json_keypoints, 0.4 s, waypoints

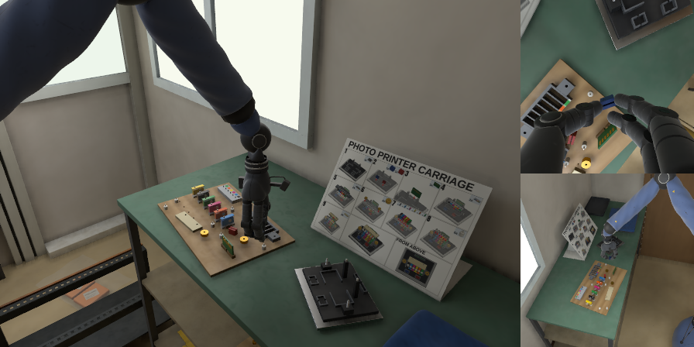R 88 -949 98, -10 3 -99, -70 70 9, 12, tips 0 -19 176, 15 20 178, -15 11 176. Base. Camera -692 -567 736, 79 -39 -47, -45 -89 -1
{"arm": {"points": [100.4, -952.6, 216.9, 99.5, -960.1, 96.1, 77.1, -937.8, 99.0], "thumb": [0.0, -18.7, 176.0], "index": [15.2, 19.9, 178.4], "middle": [-15.2, 11.2, 175.7]}, "base": [0.0, 0.0, 0.000]}

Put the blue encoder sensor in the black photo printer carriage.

{"arm": {"points": [-13.9, -1002.5, 209.7, -22.2, -1006.7, 89.6, -37.1, -993.5, 91.8], "thumb": [0.0, -12.5, 173.9], "index": [15.2, 8.6, 174.2], "middle": [-15.2, 11.4, 175.6]}}
